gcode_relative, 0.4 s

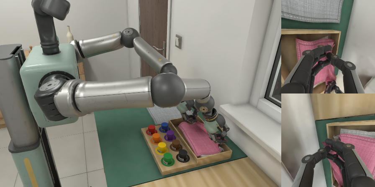R 730 -225 74, 48 0 -88, -88 0 -48, 0, tips 0 -2 143, 23 1 144, 0 14 149, -23 -1 143. L 684 -40 74, 49 -1 -87, 87 0 49, 0, tips 0 4 142, 23 0 143, 0 -13 148, -23 0 143. Base. Camera 175 -890 721, 23 86 -46, 96 -27 -2

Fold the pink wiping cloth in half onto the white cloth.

T1 G91 G1 X-13.5 Y-0.1 Z0.5 A-0.1 B-1.1 C0.1 S0.0
T2 G91 G1 X-5.9 Y-0.2 Z-2.2 A0.0 B-0.9 C0.0 S0.0
